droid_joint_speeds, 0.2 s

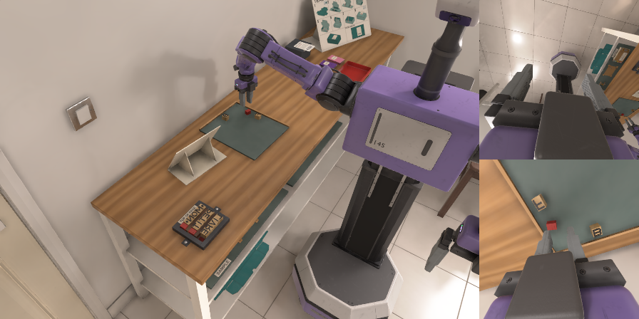R joints 150 62 -104 92 76 -60 156, -86 -686 89, 1 1 -100, 96 -27 1, 30. L joints 146 8 26 56 19 -117 55, 572 191 470, 0 0 -100, 0 -100 0, 94. Torso joints 780. Base. Camera 1018 36 1033, -58 -40 -71, -57 82 0

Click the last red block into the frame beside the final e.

[-0.13, 0.22, 0.03, -0.17, 0.17, -0.09, 0.07, 0.68, 0.01, 0.02, 0.00, 0.02, -0.01, 0.02, -0.01, 0.00, 0.001, 0.000, 0.000, 0.00]
